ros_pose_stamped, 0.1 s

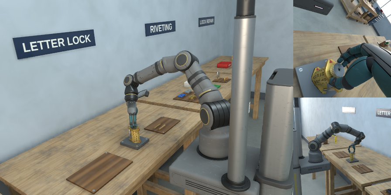R 462 7 104, 0 0 -100, -49 87 0, 36, tips 13 15 104, 20 63 105, 6 63 105. Base. Camera -214 835 595, 55 -77 -32, -83 -56 -7
pose: {position: {x: 0.4617, y: 0.0067, z: 0.1041}, orientation: {x: -0.251, y: 0.968, z: 0.000, w: 0.001}}
gripper: {position: 0.0356}
thumb: {thumb_x: 0.0125, thumb_y: 0.0150, thumb_z: 0.1044}
index: {index_x: 0.0201, index_y: 0.0632, index_z: 0.1051}
middle: {middle_x: 0.0058, middle_y: 0.0633, middle_z: 0.1053}
base: {forward: 0.0000, left: 0.0000, turn_left: 0.000}

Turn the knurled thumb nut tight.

pose: {position: {x: 0.4616, y: 0.0062, z: 0.1042}, orientation: {x: -0.493, y: 0.870, z: -0.002, w: -0.003}}
gripper: {position: 0.0357}
thumb: {thumb_x: 0.0126, thumb_y: 0.0149, thumb_z: 0.1044}
index: {index_x: 0.0201, index_y: 0.0626, index_z: 0.1051}
base: {forward: 0.0001, left: -0.0001, turn_left: 0.000}
